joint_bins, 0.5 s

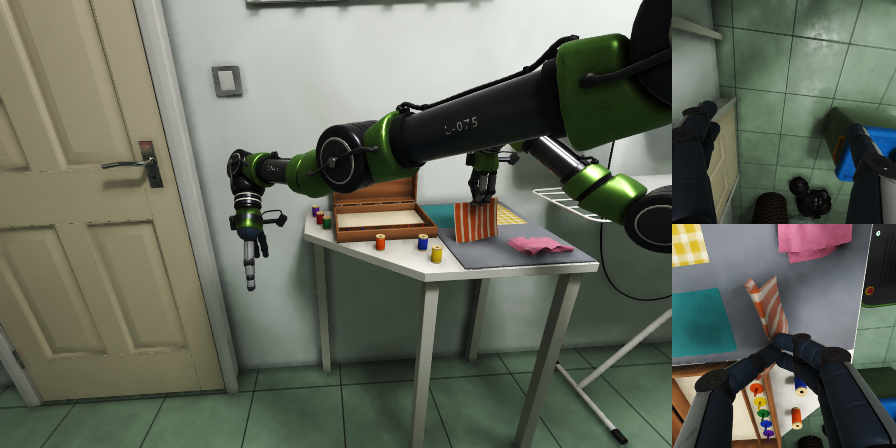R joints -32 41 81 -21 -88 -152, 650 88 908, 0 0 -100, -100 3 0, 0, tips 0 -12 142, 12 -2 144, -12 -2 144. L joints 42 64 21 -28 -115 -47, 530 683 818, 0 0 -100, -100 0 0, 126, tips 0 75 145, 12 -74 147, -12 -74 147. Torso joints 494. Base. Camera -145 524 1200, 92 -5 -39, -7 -100 -4

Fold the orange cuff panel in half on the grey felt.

129 134 124 129 127 127 0 128 128 128 128 128 128 128 128 128 128 128 128 128 128 128 255 128 128 128 128 128 128 128 128 128 128 128 128 128
